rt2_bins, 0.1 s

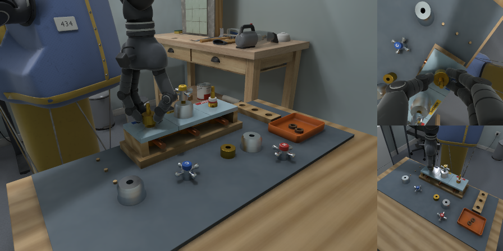R 558 -163 932, 0 0 -100, -99 -10 0, 24, tips 0 -24 176, 15 22 177, -15 23 178. Camera 941 -592 1165, -48 76 -43, 85 52 -3

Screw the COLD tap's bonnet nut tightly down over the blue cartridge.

0 128 128 128 128 128 91 240 128 128 128 128 128 128 128 128 128
